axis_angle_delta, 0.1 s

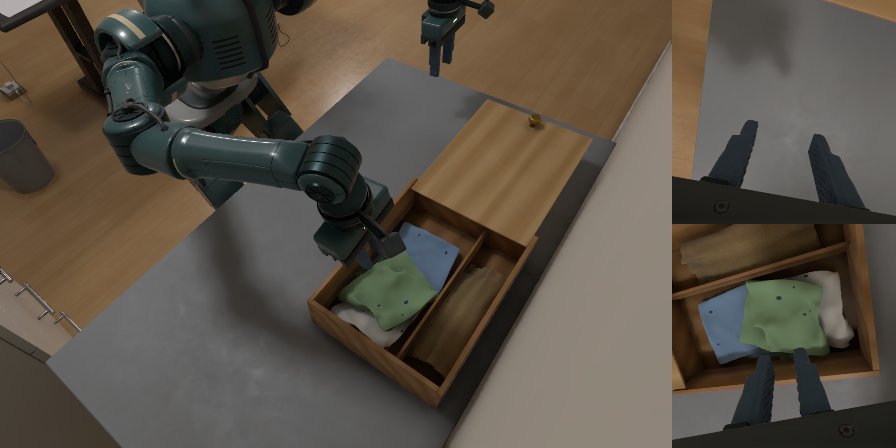R 632 -266 171, 13 20 -97, 0 -98 -20, 20. L 450 264 126, 8 0 -100, 3 -100 0, 48. Base. Camera 841 -560 739, -40 43 -80, 79 62 -6

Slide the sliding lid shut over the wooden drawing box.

right position: -0.9 0.1 1.3; rotation: -0.53 -0.84 -0.12 4.8
left position: 3.1 -0.2 1.4; rotation: -0.01 -0.94 -0.34 6.2
base: 0.0 0.0 0.0
